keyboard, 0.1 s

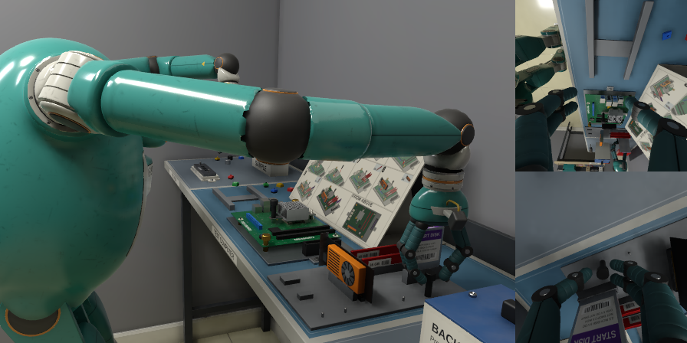R 296 323 665, 1 100 0, -100 1 -1, 25, tips 0 -22 145, 12 20 147, -12 21 146. L -57 210 1188, 13 93 -36, 94 0 35, 68, tips 0 43 145, 12 -42 147, -12 -42 147. Base. Camera 1223, 0 23 97, 100 -2 0

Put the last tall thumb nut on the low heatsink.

R> x2 thumb 0 2 0 index 0 -3 0 middle 0 -3 0
